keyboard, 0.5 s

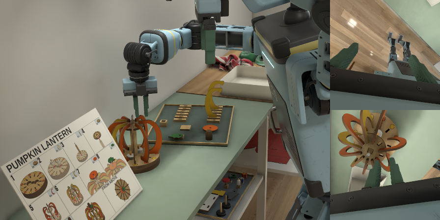R -109 617 1572, 0 100 0, 99 0 16, 20. L 82 281 1074, 0 100 0, 0 0 100, 110. Base. Camera 812, -2 36 93, 100 5 0

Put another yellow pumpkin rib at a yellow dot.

R> d78 r7 w101 q19
